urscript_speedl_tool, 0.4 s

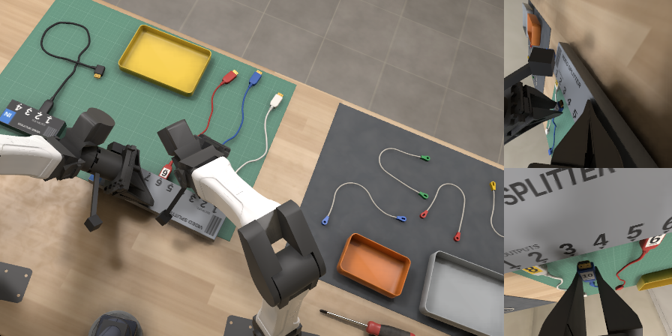R 36 1070 450, 23 81 54, -89 -4 45, 19. L -74 1070 384, 83 55 -9, -54 84 7, 0. Camera 1101, 12 91 40, 99 -14 0

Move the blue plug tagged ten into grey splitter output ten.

speedl(in_tool([-0.001, 0.015, -0.001, 0.02, 0.03, -0.03]), a=5) # right
rq_move(207) # right
speedl(in_tool([-0.002, 0.000, -0.004, 0.00, 0.00, 0.00]), a=5) # left
rq_move(255) # left
